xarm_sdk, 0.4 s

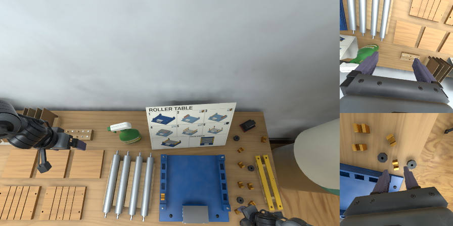R 59 -343 81, 0 0 -100, -91 -42 0, 40. L 329 390 312, 0 0 -100, 0 100 0, 94. Base. Head 0 69. Camera 216 0 964, 36 0 -93, 0 -100 0
right.set_servo_cartesian([59.2, -343.3, 81.5, -180.0, -0.3, -65.3])
right.set_gripper_position(366)
left.set_servo_cartesian([329.3, 389.7, 312.0, 179.9, -0.2, -179.8])
left.set_gripper_position(850)
base.move(0.0, 0.0, 0.0)
head.move(0.1, 68.7)

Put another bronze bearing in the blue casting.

right.set_servo_cartesian([59.5, -343.4, 65.1, -179.9, -0.2, -65.5])
left.set_servo_cartesian([329.4, 390.2, 312.1, 179.9, -0.2, -179.8])
base.move(0.1, 0.1, 0.0)
